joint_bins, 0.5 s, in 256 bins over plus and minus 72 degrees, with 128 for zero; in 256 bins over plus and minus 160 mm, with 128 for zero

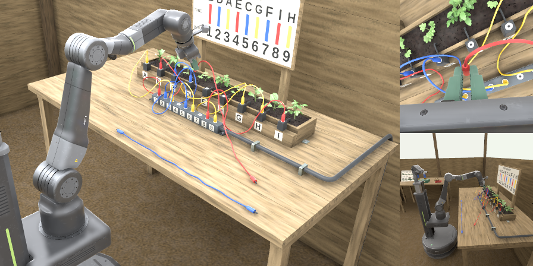R joints -7 29 48 0 74 28, 700 15 199, 48 6 -88, -30 -93 -23, 10. Torso joints 187. Base. Camera -504 -1163 866, 63 59 -50, 70 -71 4

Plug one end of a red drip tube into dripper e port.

128 132 141 119 90 100 0 128 128 128 128
